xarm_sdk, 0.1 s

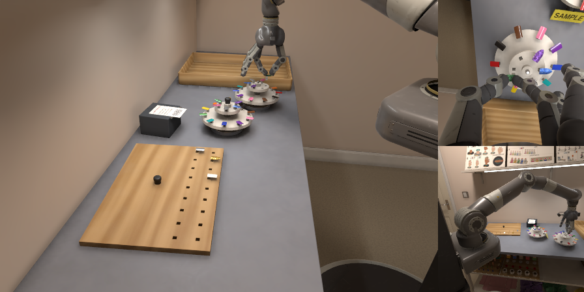R 749 -185 155, -3 -3 -100, 73 68 -4, 5, tips 0 -16 176, 30 100 174, 0 12 179, -30 100 173. Base. Camera -113 880 580, 63 -59 -50, -67 -74 2
arm.set_servo_cartesian([748.9, -185.1, 155.2, -177.4, 0.2, 132.8])
arm.set_gripper_position(26)
arm.move_thumb(0.0, -16.1, 176.0)
arm.move_index(30.3, 99.7, 174.0)
arm.move_middle(0.0, 11.9, 178.6)
arm.move_ring(-30.3, 100.3, 173.5)
base.move(0.0, 0.0, 0.0)

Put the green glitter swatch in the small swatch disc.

arm.set_servo_cartesian([749.0, -183.7, 148.0, -177.4, 0.2, 134.8])
arm.set_gripper_position(0)
arm.move_thumb(0.0, -11.3, 174.3)
arm.move_index(30.3, 99.7, 174.1)
arm.move_middle(0.0, 4.1, 175.4)
arm.move_ring(-30.3, 100.4, 173.4)
